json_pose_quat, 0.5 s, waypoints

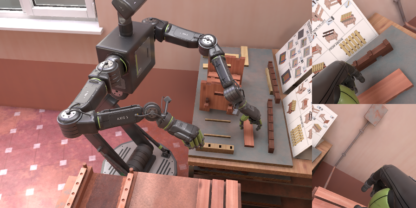R 492 -369 1041, 34 3 -94, 94 6 34, 17, tips 15 25 125, 15 69 126, 7 44 75, -10 40 66, -22 39 59. L 649 15 842, 0 1 -100, -97 -25 0, 38, tips 15 -11 124, 15 -83 125, 6 -44 74, -10 -40 66, -21 -39 60. Base. Camera 730 -1173 1972, -33 68 -65, 91 41 -4
{"right": {"position": [0.492, -0.369, 1.041], "rotation": [0.117, 0.673, 0.720, 0.126], "gripper": 0.017, "thumb": [0.015, 0.025, 0.125], "index": [0.015, 0.069, 0.126], "middle": [0.007, 0.044, 0.075], "ring": [-0.010, 0.040, 0.066], "little": [-0.022, 0.039, 0.059]}, "left": {"position": [0.649, 0.015, 0.842], "rotation": [0.002, -0.790, 0.613, 0.002], "gripper": 0.038, "thumb": [0.015, -0.011, 0.124], "index": [0.015, -0.083, 0.125], "middle": [0.006, -0.044, 0.074], "ring": [-0.010, -0.040, 0.066], "little": [-0.021, -0.039, 0.060]}, "base": [0.000, 0.000, 0.000]}

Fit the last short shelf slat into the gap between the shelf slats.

{"right": {"index": [0.014, 0.070, 0.125], "little": [-0.021, 0.039, 0.060]}, "left": {"position": [0.647, 0.015, 0.814], "gripper": 0.037, "thumb": [0.015, -0.010, 0.124], "ring": [-0.010, -0.041, 0.066], "little": [-0.021, -0.040, 0.060]}}
